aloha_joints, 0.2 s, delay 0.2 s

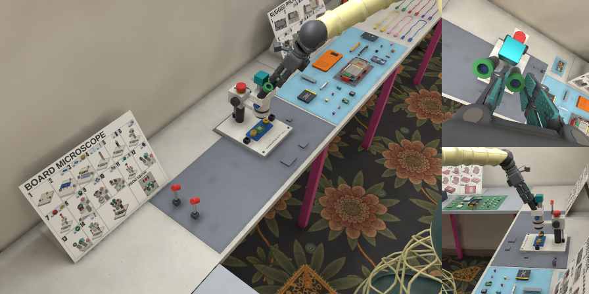R joints 150 58 31 116 -92 -68 65, 710 -425 287, 38 -20 -90, -31 -95 8, 31. Torso joints 578. Camera 677 793 1204, 13 -67 -73, -98 -20 0
[2.621, 1.018, 0.545, 2.032, -1.599, -1.186, 1.137, 0.28, 0.578]

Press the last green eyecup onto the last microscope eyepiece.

[2.623, 1.009, 0.536, 2.030, -1.597, -1.176, 1.139, 0.41, 0.578]
